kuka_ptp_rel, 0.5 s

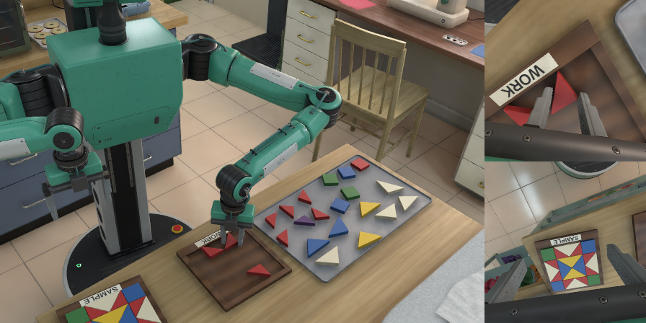R joints 105 56 -86 126 -74 98 -109, 443 -234 1042, 0 0 -100, 0 100 0, 110. L joints 80 37 -96 112 78 -82 38, 508 127 807, 0 0 -100, 61 79 0, 35. Torso joints 574. Base. Camera 1350 -375 1853, -67 41 -62, 50 86 4

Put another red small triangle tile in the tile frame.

R: PTP_REL {A1 0.02, A2 -0.03, A3 0.01, A4 0.02, A5 0.02, A6 0.01, A7 0.05}
L: PTP_REL {A1 2.42, A2 3.55, A3 1.99, A4 3.04, A5 2.95, A6 -2.44, A7 -1.14}
